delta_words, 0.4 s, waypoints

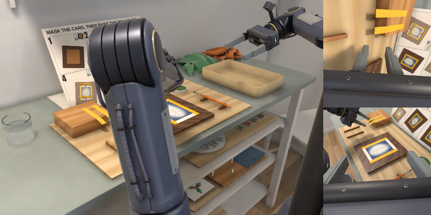R 255 284 983, -87 41 -26, -29 0 96, 110. L -92 422 810, -49 69 52, -47 -72 51, 30. Base. Camera 506, 1 45 89, 100 -3 0

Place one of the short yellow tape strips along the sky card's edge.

L left 29 down 26 near 9 tipaway 9 tipleft 8 B500500500
